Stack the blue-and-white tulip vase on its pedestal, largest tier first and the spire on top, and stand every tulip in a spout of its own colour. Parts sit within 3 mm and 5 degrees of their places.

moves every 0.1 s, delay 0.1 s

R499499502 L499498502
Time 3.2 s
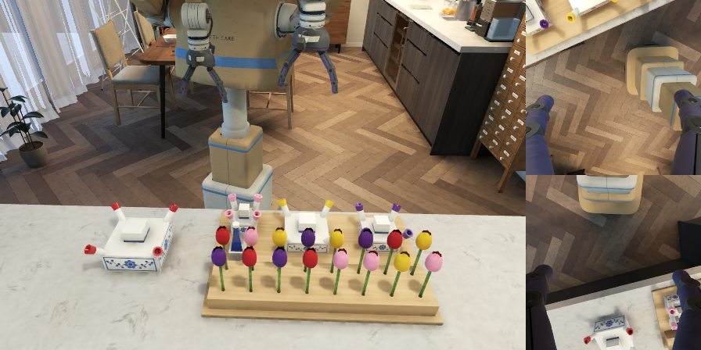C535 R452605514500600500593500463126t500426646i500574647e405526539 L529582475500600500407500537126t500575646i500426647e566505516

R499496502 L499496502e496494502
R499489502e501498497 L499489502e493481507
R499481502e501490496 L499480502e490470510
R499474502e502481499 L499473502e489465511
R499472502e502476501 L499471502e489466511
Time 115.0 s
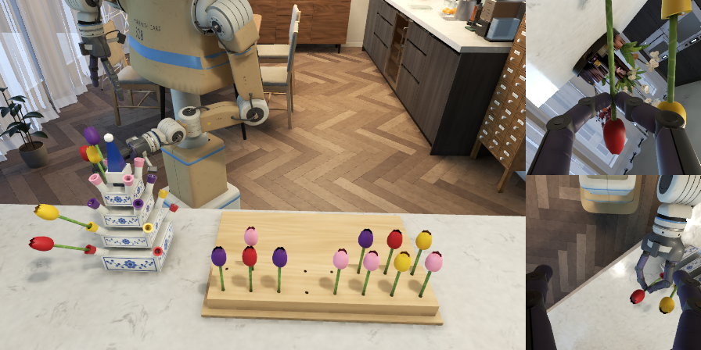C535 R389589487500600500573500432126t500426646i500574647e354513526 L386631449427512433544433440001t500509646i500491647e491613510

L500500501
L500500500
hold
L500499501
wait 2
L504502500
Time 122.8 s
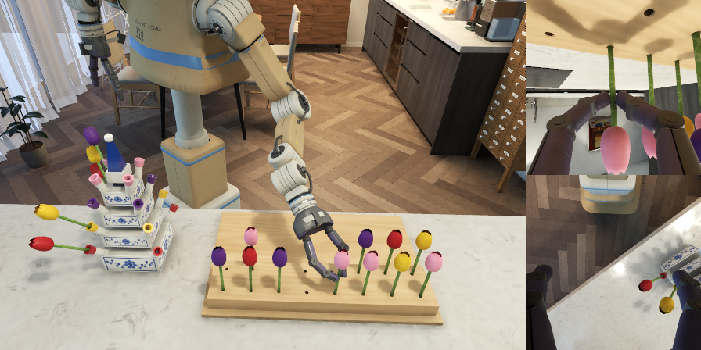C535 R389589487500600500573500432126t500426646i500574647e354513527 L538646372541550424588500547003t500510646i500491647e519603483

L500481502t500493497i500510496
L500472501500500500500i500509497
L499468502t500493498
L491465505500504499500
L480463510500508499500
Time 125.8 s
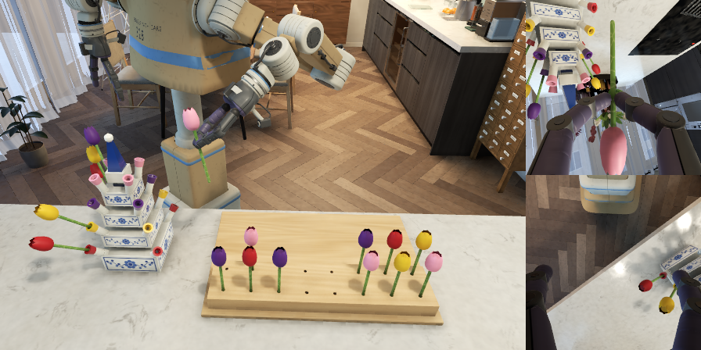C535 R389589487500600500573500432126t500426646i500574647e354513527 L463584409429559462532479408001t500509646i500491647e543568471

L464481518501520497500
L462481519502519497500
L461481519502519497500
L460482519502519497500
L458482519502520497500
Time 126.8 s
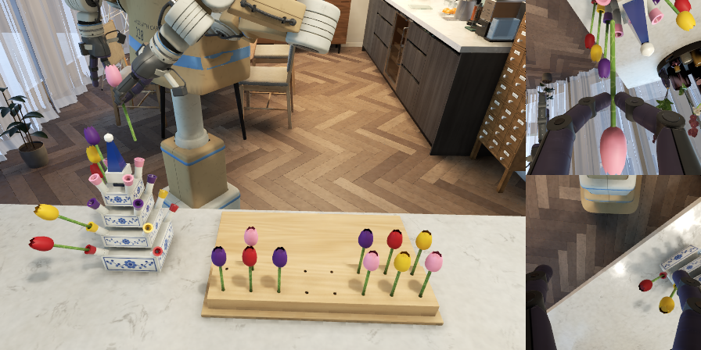C535 R389589487500600500573500432126t500426646i500574647e354513527 L420570427431570519462488408001t500509646i500491647e519532434

L455507509502514497500e452466482
L463513504501511498500e457475487
L475517500501507499500e468487491
L488516498501503500500e483496495
L497514498e492501497
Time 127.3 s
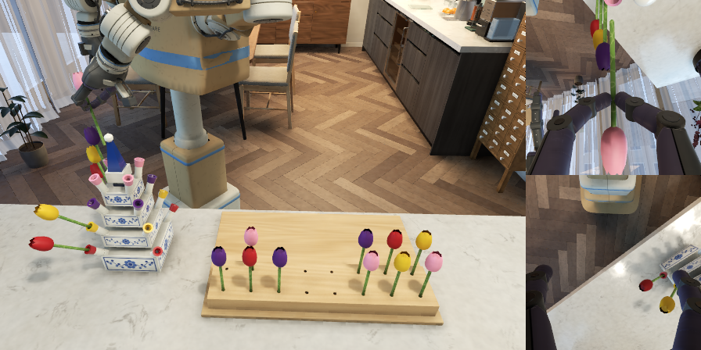C535 R389589487500600500573500432126t500426646i500574647e354513527 L403578429440573533446493416001t500509646i500491647e500520427

L502508499e498502499
L502503500
hold
hold
L500506501
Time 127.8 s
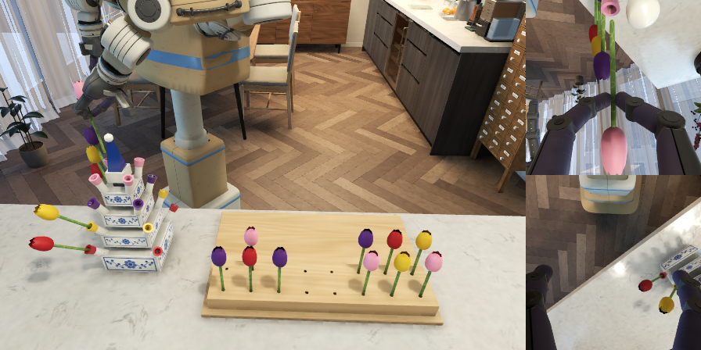C535 R389589487500600500573500432126t500426646i500574647e354513527 L404580428439572533446493416001t500509646i500491647e500521427

L502513499501500500500e497501499
L504517498
L504517497501499500500
L504517498
L504515498e496502498
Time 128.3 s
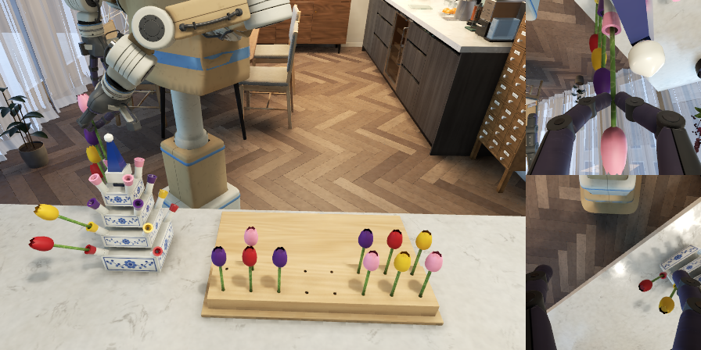C535 R389589487500600500573500432126t500426646i500574647e354513527 L405589426439572534447494416001t500509646i500491647e500523427

L503512499e495499499
L502509499
L501505501
hold
hold
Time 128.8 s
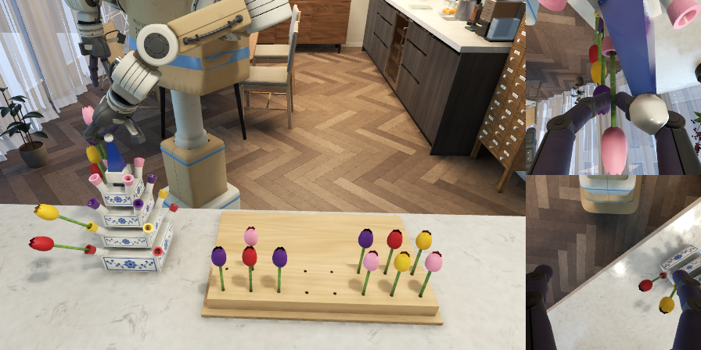C535 R389589487500600500573500432126t500426646i500574647e354513527 L406594425439572534447494415001t500509646i500491647e499523426

hold
Lt500497499i500505498
Lt500499500i500501500
Lt500502500i500498500
Lt500504500i500496500
Lt500511499i500490499
Lt500510500
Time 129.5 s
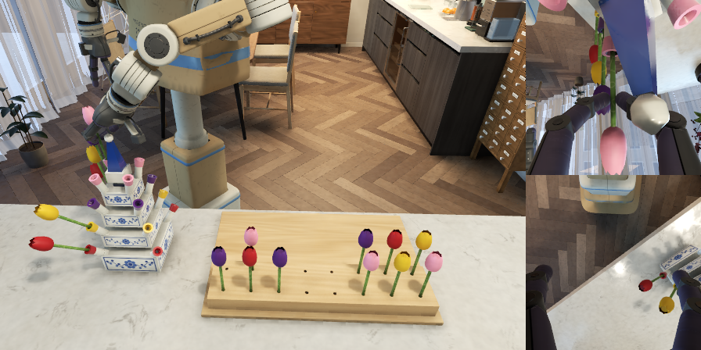C535 R389589487500600500573500432126t500426646i500574647e354513527 L406594425439572533447494415007t500512646i500489647e499523426

Lt500506500i500493500
Li500497500
L503494500
L509488497
L512483495
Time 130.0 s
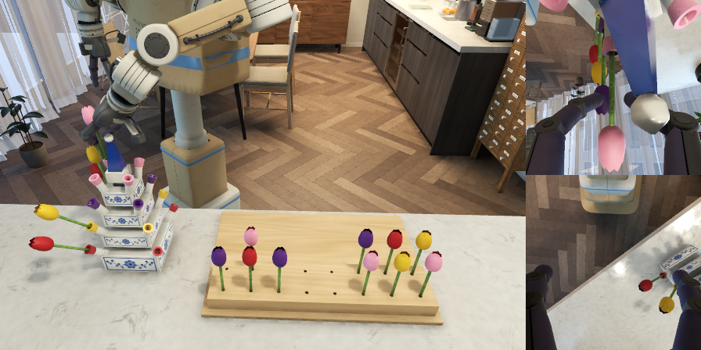C535 R389589487500600500573500432126t500426646i500574647e354513527 L407592424439572533447494415022t500520646i500481647e501523427

L511479495500499500500
L510473492500496501500
L511465488500492502500
L516465485501487503500
L521474485502484503500
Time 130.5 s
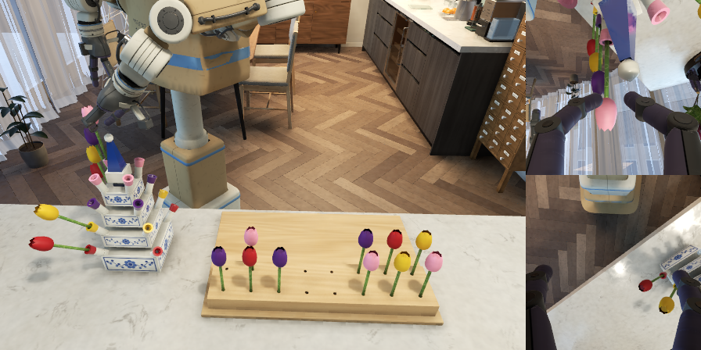C535 R389589487500600500573500432126t500426646i500574647e354513527 L413579419435570528454493411022t500520646i500481647e510522431

L527486485502481504500
L530497486501480503500
L533507488501480503500
L534514490501481503500
L536519492501481502500e521559520
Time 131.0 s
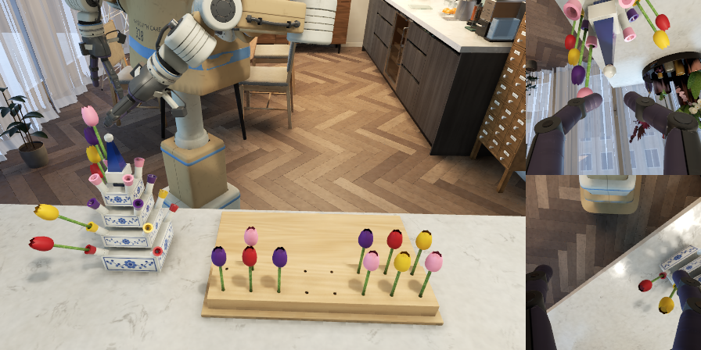C535 R389589487500600500573500432126t500426646i500574647e354513527 L428576410424565506487494401022t500520646i500481647e527543439

L538522494501481501500e515559524
L540525495501481501500e514552530
L540525496501481501500e517538536
L542526497501480500500e521523542
L543525497501480500500e519519544
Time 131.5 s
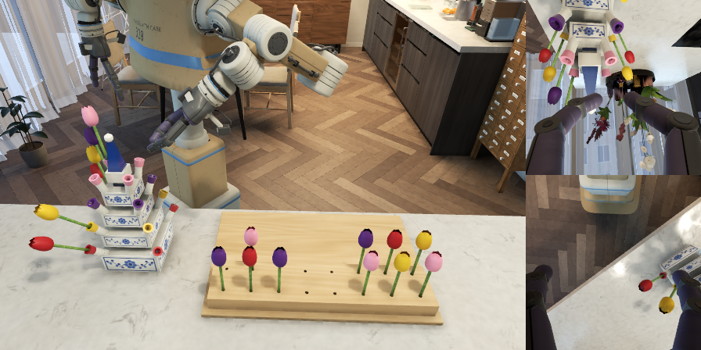C535 R389589487500600500573500432126t500426646i500574647e353513527 L448589405424562481522497402022t500520646i500481647e536568457

L544525498501480500500e514521545
L543525498501480501500e508523543
L544525499501480500500
L544525499501480500500
L544523500501480500500
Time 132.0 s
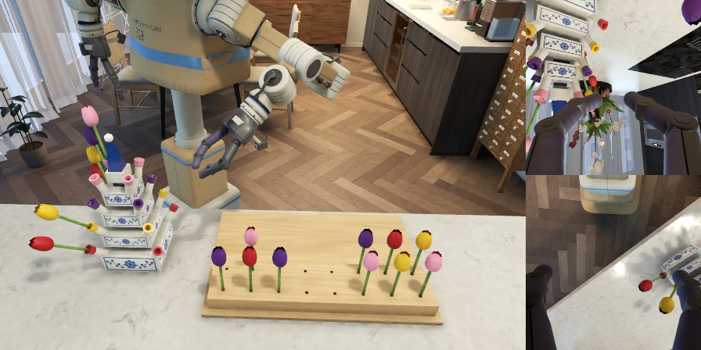C535 R389589487500600500573500432126t500426646i500574647e354513527 L471603403434561456555499416022t500520646i500481647e540579480

L544522501501480500500
L545522501501480499500
L544520501501480499500
L544519501501480499500e488516525
L543519501501480500500
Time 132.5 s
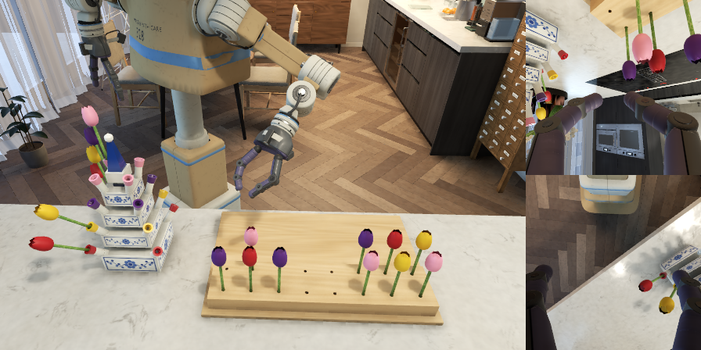C535 R389589487500600500573500432126t500426646i500574647e354513527 L495615402453562437581501441022t500520646i500481647e537587497

L543518500502480500500
L543517500502480499500
L543515501502480499500
L542514500501480499500
L543514499501479499500
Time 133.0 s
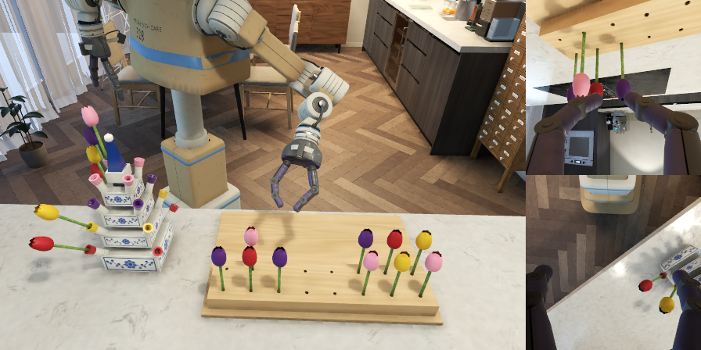C535 R389589487500600500573500432126t500426646i500574647e354513527 L518625401478565427596502472022t500520646i500481647e532591505

L545514498502479498500
L548515497502481498500
L549516494501483499500
L547518490501485499500
L541519484501489499500
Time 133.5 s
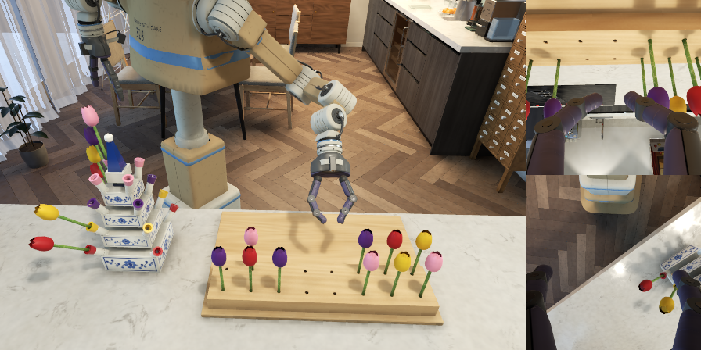C535 R389589487500600500573500432126t500426646i500574647e354513527 L543634399503567426600501505022t500520646i500481647e530594503

L531519480500493499500
L516518479
L506516481
L502512484
L501507491
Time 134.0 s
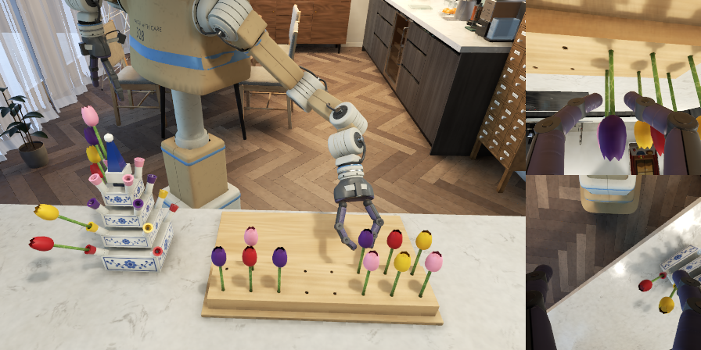C535 R389589487500600500573500432126t500426646i500574647e353513527 L555644388510568427599500513022t500520646i500481647e530595492

L500501496
hold
hold
hold
hold
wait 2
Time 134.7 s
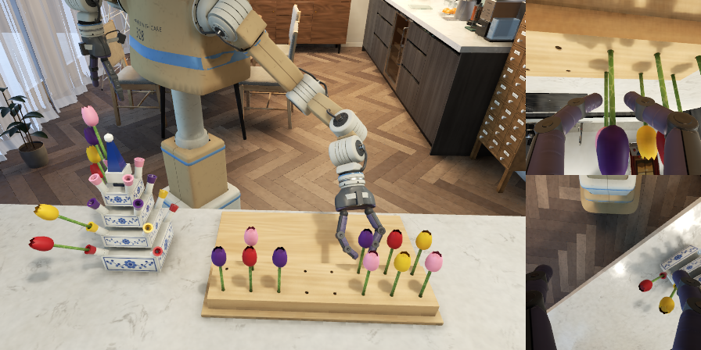C535 R389589487500600500573500432126t500426646i500574647e354513527 L555646386510567427599500513022t500520646i500481647e530595491

hold
Lt500495500i500505500
hold
Li500505500
Lt500495500i500505500
Li500505500
Lt500496500i500505500
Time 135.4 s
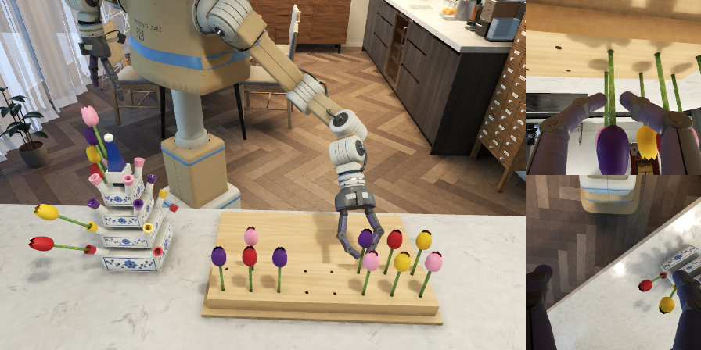C535 R389589487500600500573500432126t500426646i500574647e354513527 L555646386510567427599500513010t500513646i500487647e530595491

Lt500495500i500505500
Li500505500
Lt500499500i500502499
Lt500497498i500507496
Lt500496497i500509495
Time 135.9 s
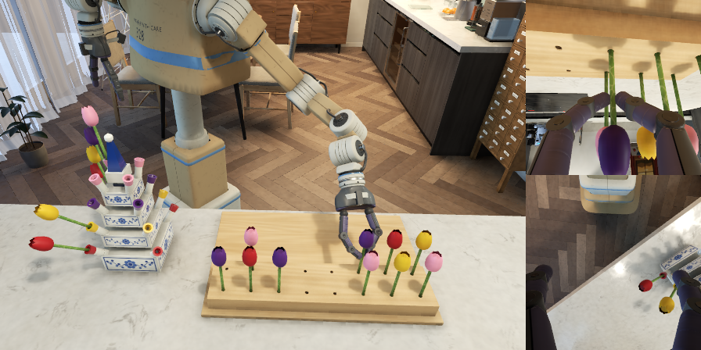C535 R389589487500600500573500432126t500426646i500574647e354513527 L555646386510567427599500513003t500510647i500490647e530595491

Lt500494497i500509496
L499492501
L499482502i500507498
L500473502
L500468501
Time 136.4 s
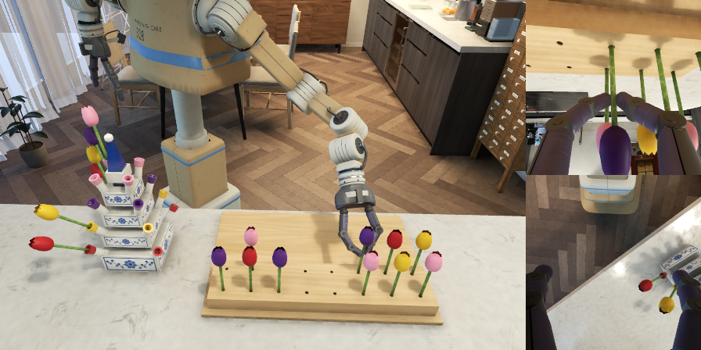C535 R389589487500600500573500432126t500426646i500574647e354513527 L555642386510567427599500514002t500509645i500491646e531593492

L493465495
L484463488
L473464481
L464467476
L457470474
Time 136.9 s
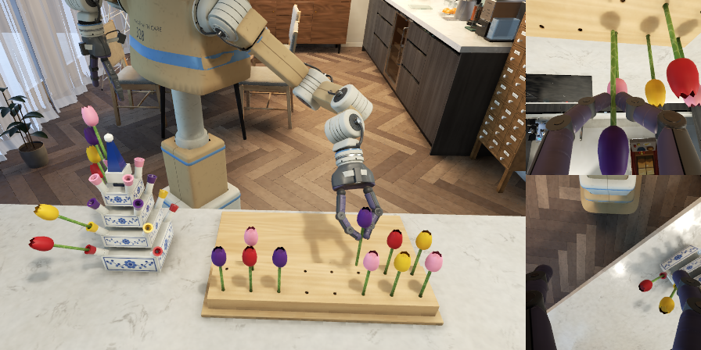C535 R389589487500600500573500432126t500426646i500574647e354513527 L547624380510567427599500514002t500509645i500491647e534589484

L455475475
L451479476500501499500
L450482479500503498500
L447484481499506496500
L447487484499509495500e489494471
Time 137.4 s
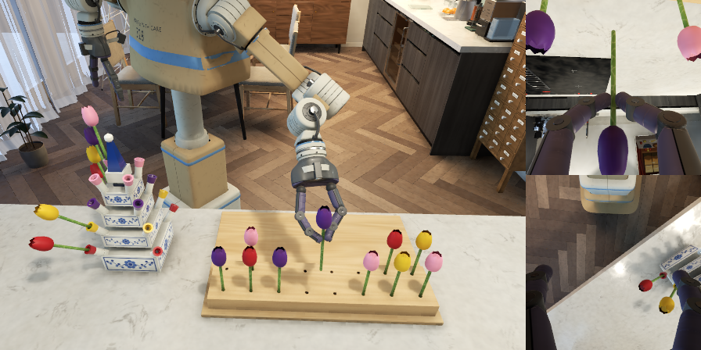C535 R389589487500600500573500432126t500426646i500574647e354513527 L522614367510567427599497511001t500509645i500491647e531585467

L445489487499512494500e488493471
L445490490500514493500e489490471
L445492492501515494500
L443492494502517495500
L444493498503517495500
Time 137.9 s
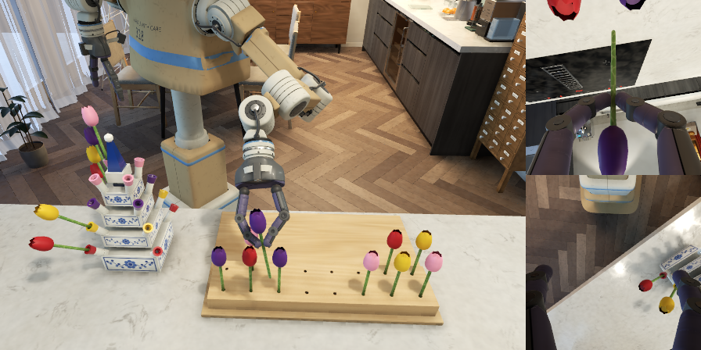C535 R389589487500600500573500432126t500426646i500574647e354513527 L493610360502566425598486489001t500509645i500491647e525580452

L442492500504518496500
L443492503505518497500
L442492506506519498500e480477471
L444492509507519498500e481474473
L445492511508519499500e476478475
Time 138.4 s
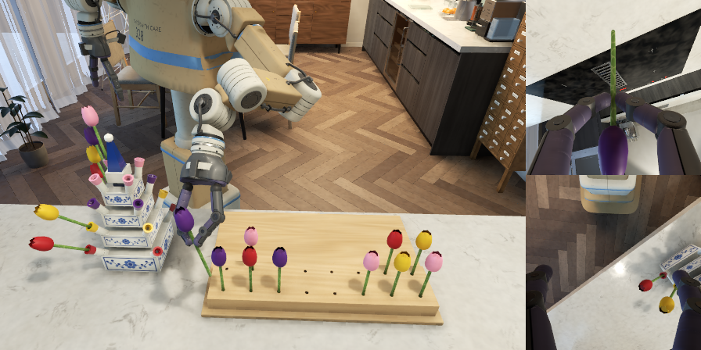C535 R389589487500600500573500432126t500426646i500574647e354513527 L463607360484572433589480458001t500509645i500491647e515570436

L446491513509519500500e471483477
L448491515509519500500e470485480
L450490517510519500500e470484482
L454491518510518501500i500508496e469482484
L457490518510518501500e470481486
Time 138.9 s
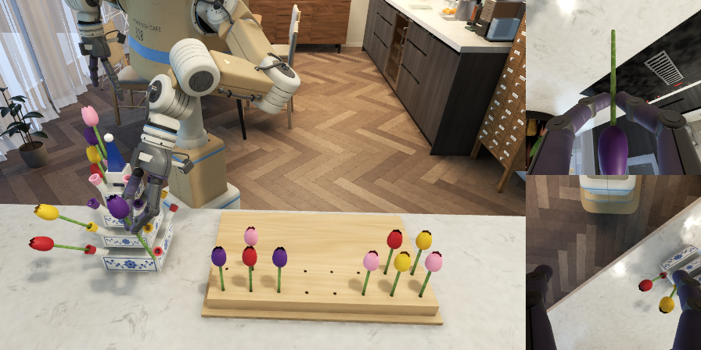C535 R389589487500600500573500432126t500426646i500574647e354513527 L436604366466582453570488430001t500509645i500491647e500561426

L459490519511518501500e468478487
L461489519511517501500e467477489
L464489519511516501500e466474491
L465489521511517501500e465472494
L467489522511516501500e461471495
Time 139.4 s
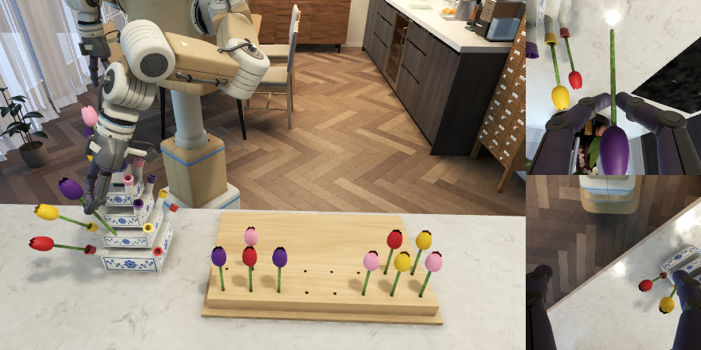C535 R389589487500600500573500432126t500426646i500574647e354513527 L415600376455588483545505411001t500509645i500492646e483548421

L467488523511515501500e455471501
L465487526511515501500e450470503
L469487526509512501500e454473507
L476488524506508501500e467483507
L485494520503505501500e484493504
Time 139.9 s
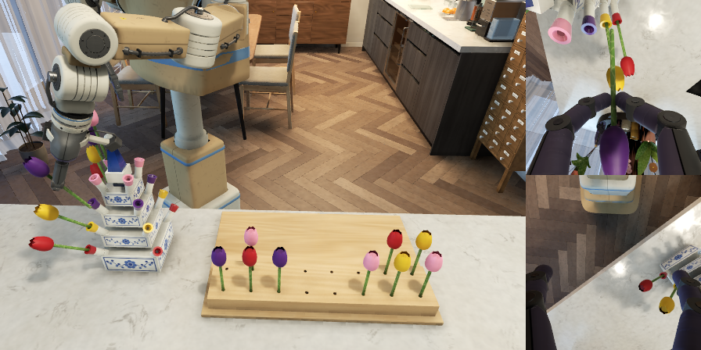C535 R389589487500600500573500432126t500426646i500574647e354513527 L398594388452587510521523405001t500509645i500492646e463535422

L496504515e498503501
L502506509e504505499
L502504506
hold
hold
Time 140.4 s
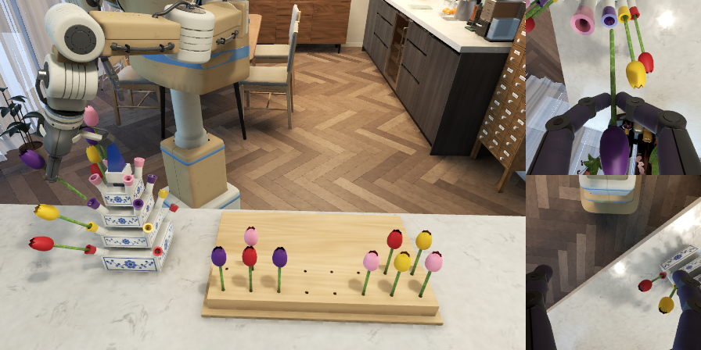C535 R389589487500600500573500432126t500426646i500574647e354512526 L395596392452587513518525405001t500509645i500492646e465536422

hold
hold
L502499503
L503499504
L502499505
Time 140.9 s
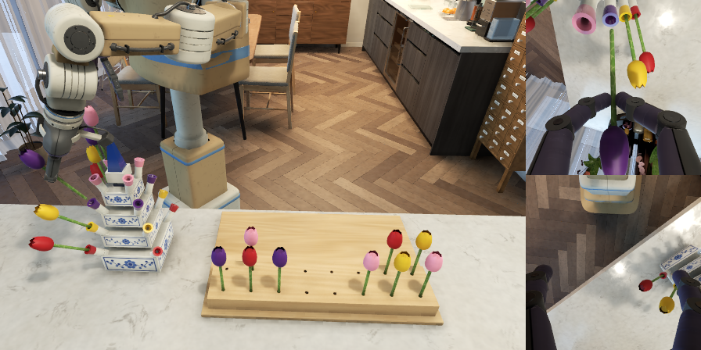C535 R389589487500600500573500432126t500426646i500574647e354512526 L395596392452587513518525405001t500509645i500492646e466536422

hold
L501499504
hold
hold
L502502504501500500500
L504509506e505505498
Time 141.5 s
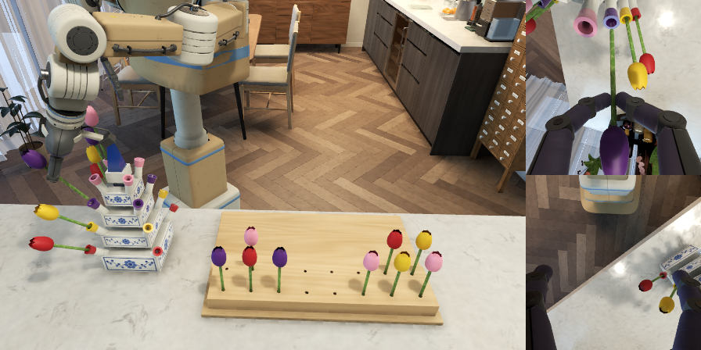C535 R389589487500600500573500432126t500426646i500574647e354512526 L396596392452587513518525405001t500509645i500492646e466537422

L505514508e512507497
L507516509500500501500e515509498
L507515509e513509498
L506515508e510508500
L505514507
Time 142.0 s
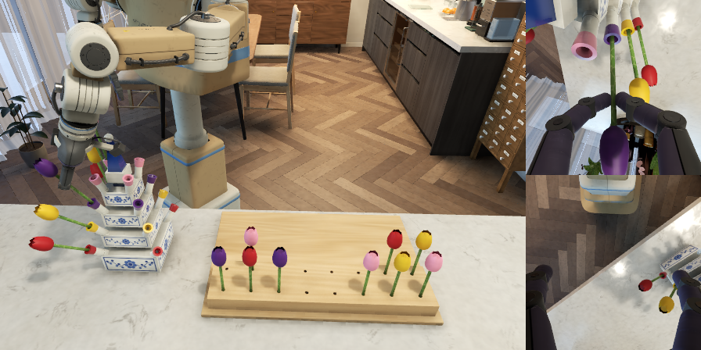C535 R389589487500600500573500432126t500426646i500574647e354512526 L399604395452586514518526405001t500509645i500492646e474541420

L504510507
L503504505
L501501504
hold
hold
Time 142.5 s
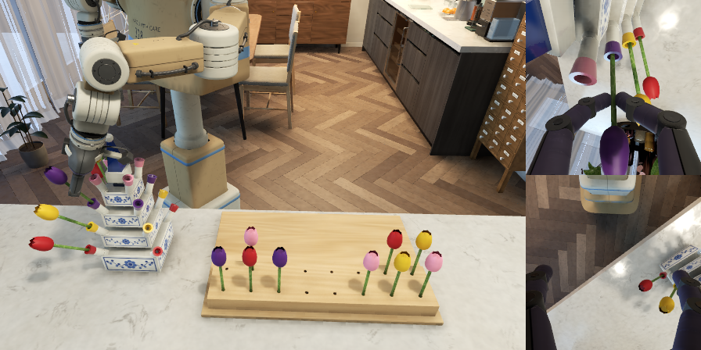C535 R389589487500600500573500432126t500426646i500574647e354513527 L400608396451586514518526405001t500509645i500492646e476543420

Li500507498
hold
hold
L500498502
hold
hold
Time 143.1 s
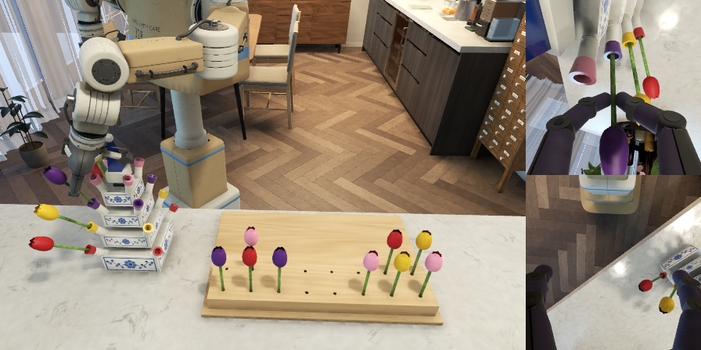C535 R389589487500600500573500432126t500426646i500574647e354513527 L400608396451586514518526405001t500509645i500491647e476543420

L500498502
Lt500498499i500504499
Lt500501500i500499500
Lt500503500i500498500
Lt500504500i500495500
Lt500509500i500490500
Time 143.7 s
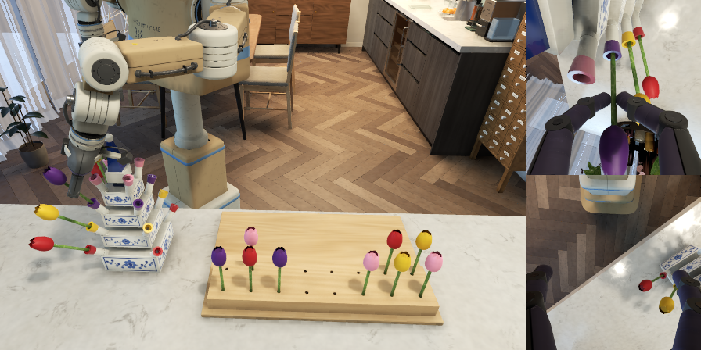C535 R389589487500600500573500432126t500426646i500574647e354513527 L400608396451586514518526405006t500512646i500489647e476543420

Lt500507500i500491500
Li500494500
hold
L503494502
L507486500
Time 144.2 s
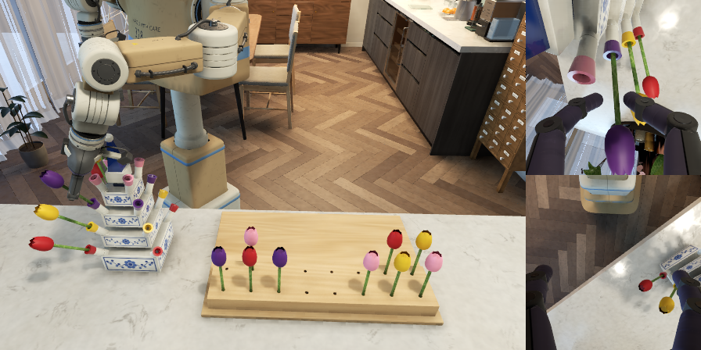C535 R389589487500600500573500432126t500426646i500574647e354513527 L400608396451586514518526405021t500519646i500481647e476543420

L515478497500499500500e507486501
L522476494499497501500e516486502
L531479489498494503500e530493502
L540487484497489506500e546504505
L543496484496485508500e555510511
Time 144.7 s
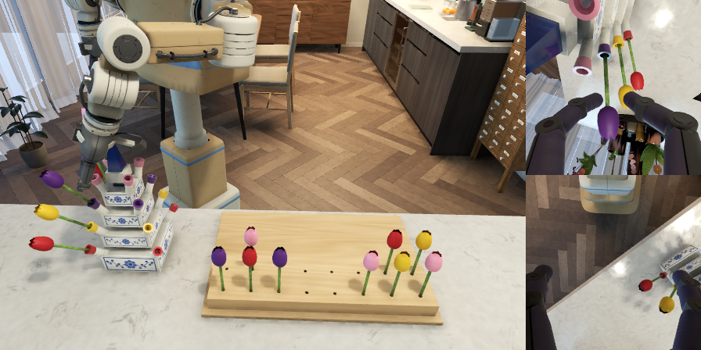C535 R389589487500600500573500432126t500426646i500574647e354513527 L413598390447584507526524406021t500519646i500481647e491539422

L540501487495484508500e553514515
L538503490494483508500e552513520
L536506493494483507500e548508523
L537506495494482507500
L538508496495482507500
